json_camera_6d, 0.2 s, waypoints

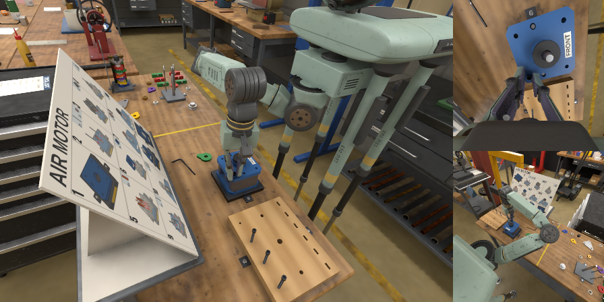R 21 52 633, -7 77 64, 98 -6 18, 14. Base. Camera 524, 7 -77 -64
{"arm": {"position": [0.021, 0.052, 0.633], "rotation": [-0.177, -0.640, 0.748, 0.982, -0.063, 0.179], "gripper": 0.014}, "base": [0.000, 0.000, 0.000]}

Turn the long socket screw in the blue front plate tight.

{"arm": {"position": [0.022, 0.052, 0.633], "rotation": [-0.649, -0.521, 0.555, 0.758, -0.377, 0.532], "gripper": 0.014}, "base": [0.000, 0.000, 0.000]}
